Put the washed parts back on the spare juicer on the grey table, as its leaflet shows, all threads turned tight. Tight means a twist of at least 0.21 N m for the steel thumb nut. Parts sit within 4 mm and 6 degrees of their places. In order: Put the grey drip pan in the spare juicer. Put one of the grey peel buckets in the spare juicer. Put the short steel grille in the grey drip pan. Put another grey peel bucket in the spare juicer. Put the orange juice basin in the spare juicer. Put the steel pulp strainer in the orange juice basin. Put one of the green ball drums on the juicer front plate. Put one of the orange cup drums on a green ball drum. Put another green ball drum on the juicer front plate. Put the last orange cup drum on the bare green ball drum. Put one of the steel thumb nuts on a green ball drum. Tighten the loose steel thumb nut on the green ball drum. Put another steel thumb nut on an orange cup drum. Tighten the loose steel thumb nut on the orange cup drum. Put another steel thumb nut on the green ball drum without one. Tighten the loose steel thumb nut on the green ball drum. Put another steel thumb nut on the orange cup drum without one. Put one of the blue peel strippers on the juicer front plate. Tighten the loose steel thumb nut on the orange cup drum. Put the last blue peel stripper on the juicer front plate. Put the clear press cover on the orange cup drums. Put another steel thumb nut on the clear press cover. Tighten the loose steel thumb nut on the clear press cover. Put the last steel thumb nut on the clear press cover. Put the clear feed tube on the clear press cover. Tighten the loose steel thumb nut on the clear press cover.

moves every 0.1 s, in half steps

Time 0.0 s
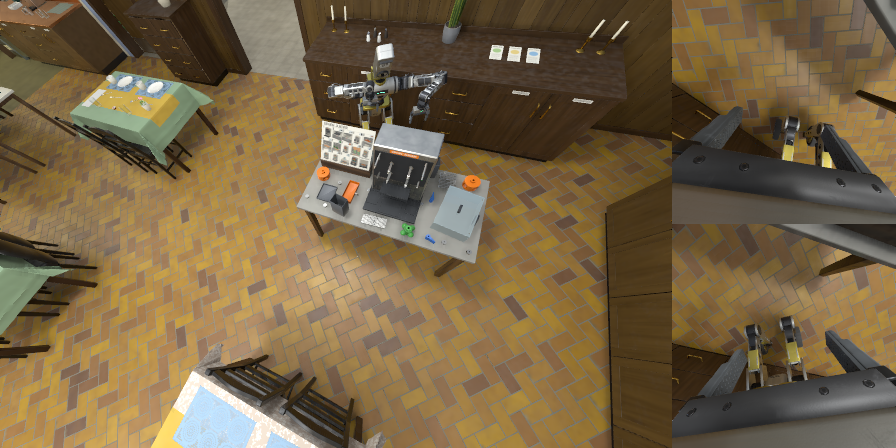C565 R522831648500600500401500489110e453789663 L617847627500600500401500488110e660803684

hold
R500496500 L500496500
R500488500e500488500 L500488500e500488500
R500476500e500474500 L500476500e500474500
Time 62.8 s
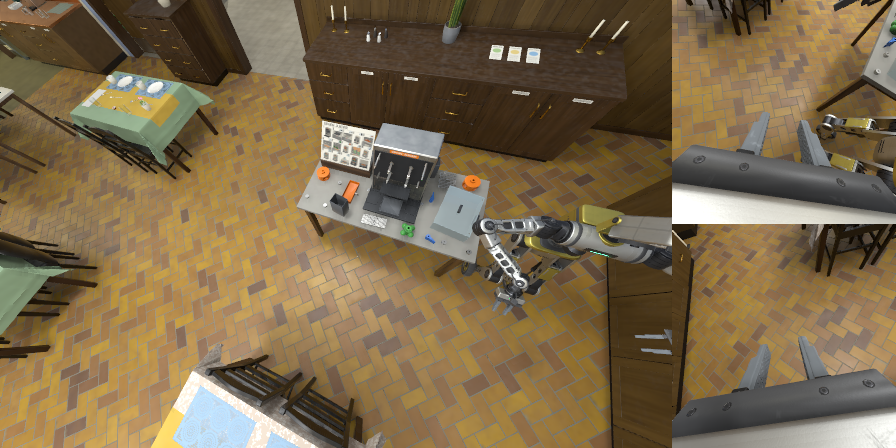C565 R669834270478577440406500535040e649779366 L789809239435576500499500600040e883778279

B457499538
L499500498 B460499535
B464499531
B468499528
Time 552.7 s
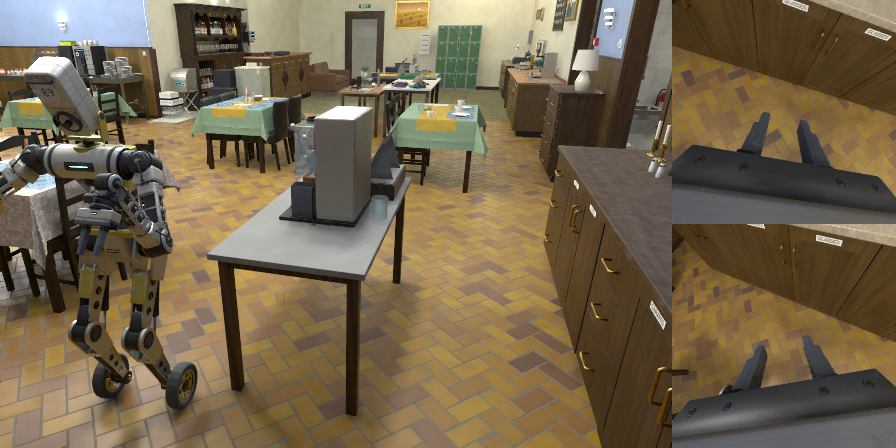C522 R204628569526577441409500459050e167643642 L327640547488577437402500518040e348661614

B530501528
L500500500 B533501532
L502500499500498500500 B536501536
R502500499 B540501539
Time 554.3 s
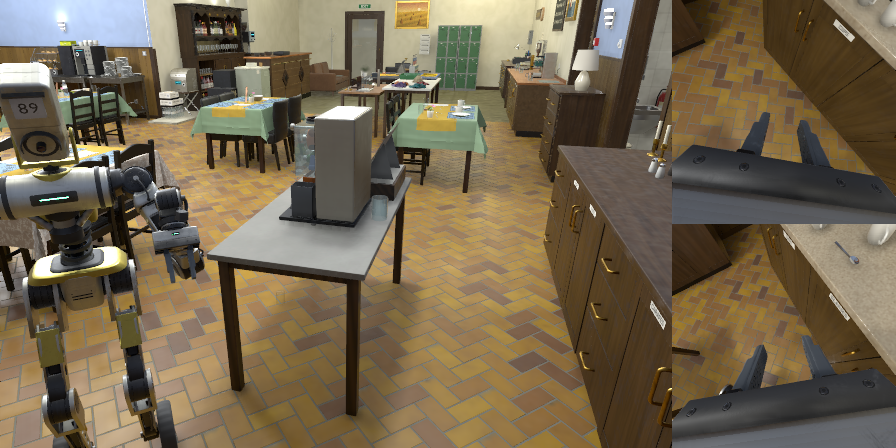C522 R296628457556577468451500413050e221642497 L408640512529577442410500455040e384661579

B572505570
B573505571
B573504572
B574505572
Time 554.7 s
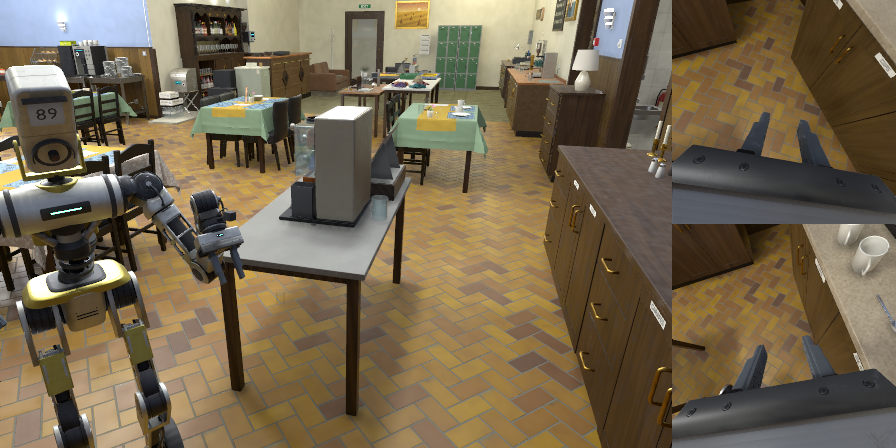C522 R343628434561577481471500404050e260642457 L440640512540577450422500437040e402661572

B574505573
B574505573
B574505573
B574505572
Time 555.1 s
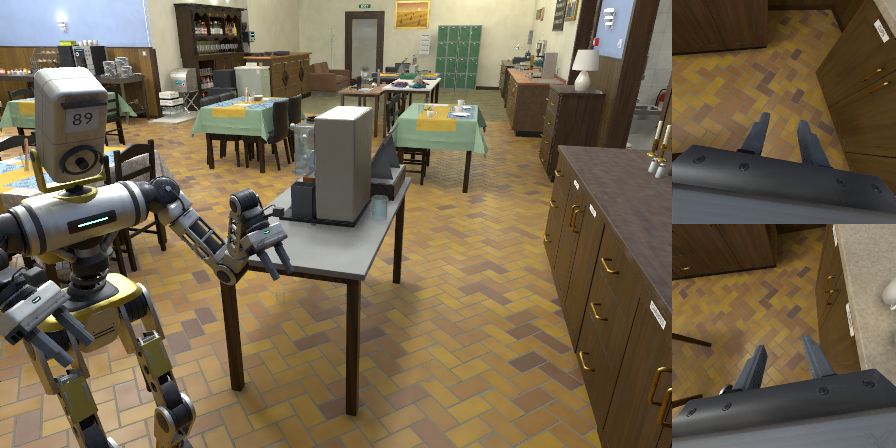C522 R394628422564577496494500400050e308642426 L471640520551577460438500421040e420661570

B573505571
B572504570
B571504570
B570504569
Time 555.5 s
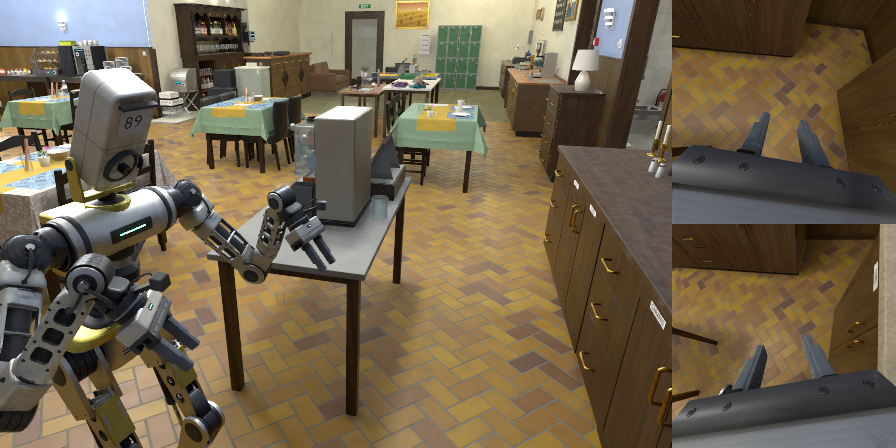C522 R445628422564577510515500401050e360642407 L499640534558577472457500410040e438661572

B568505567
B566504565
B564504563
B563503561
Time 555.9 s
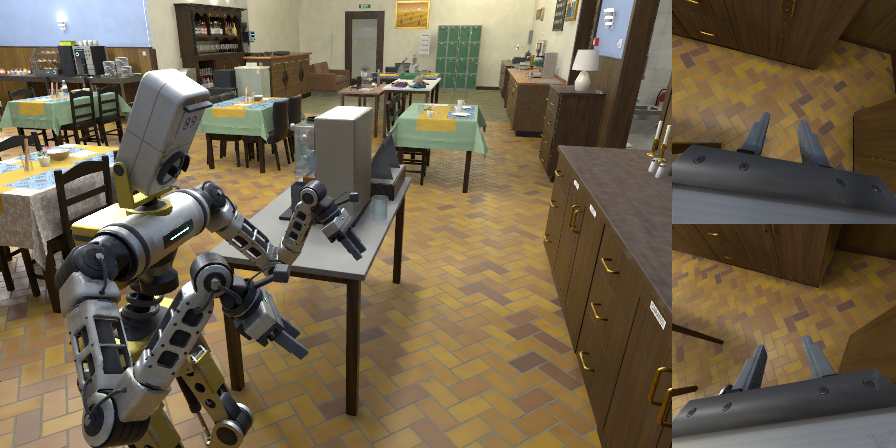C522 R490628431560577522535500406050e411642400 L521640552562577484476500403040e454661577

B560503559
B557503556
B555503553
B552502550
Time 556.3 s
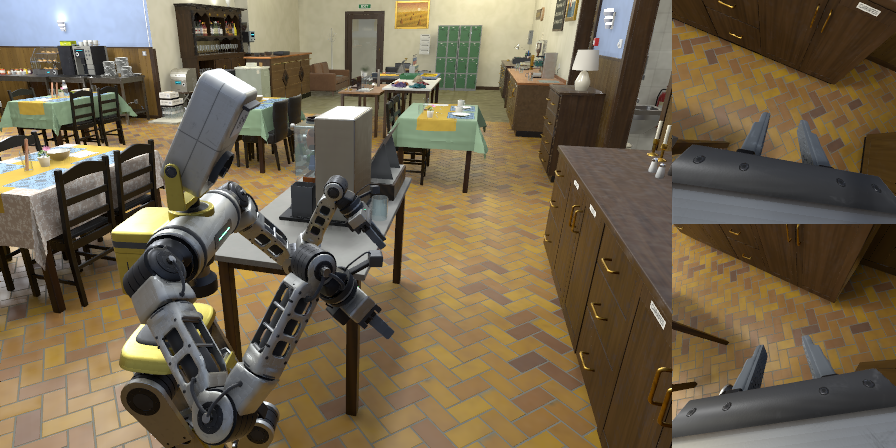C522 R527628446556577532550500413050e456642402 L537640571564577495493500400040e467661584

B548502548
L499500498 B545502545
B542502541
B539501537
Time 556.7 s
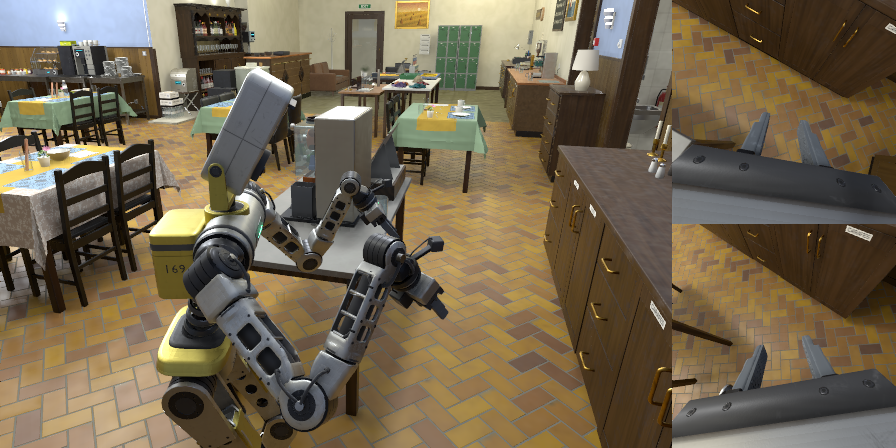C522 R554628463551577539561500421050e490642410 L547640587564577504506500400040e476661592

R499500498 B535501534
B531501530
B527501526
B523500523
